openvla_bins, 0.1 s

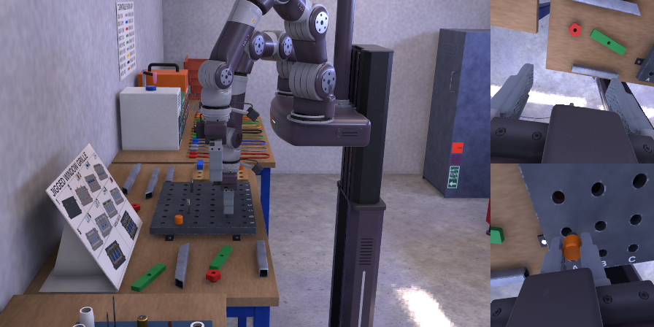R -51 136 1654, -2 95 30, -4 -30 95, 23. L -70 13 1295, -1 96 29, -4 -29 96, 94. Base. Camera 692, 2 -96 -29

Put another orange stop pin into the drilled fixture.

128 129 127 128 128 128 0 128 128 128 128 128 128 255 128 128 128
